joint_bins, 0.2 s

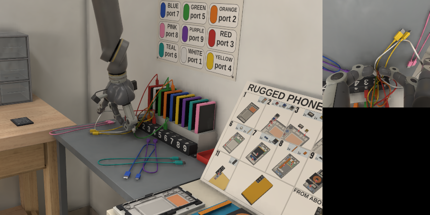R joints 20 60 18 97 141 -16 143, 672 -37 43, 24 6 -97, 34 93 14, 12, tips 0 -19 158, 30 123 158, 0 17 160, -30 125 157. Torso joints 917. Base. Camera -263 -810 473, 80 53 -29, 56 -83 4

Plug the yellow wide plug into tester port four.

126 132 126 126 127 131 128 20 128 128 128 128 128 128 128 128 128 128 128 128 128 128 128 128
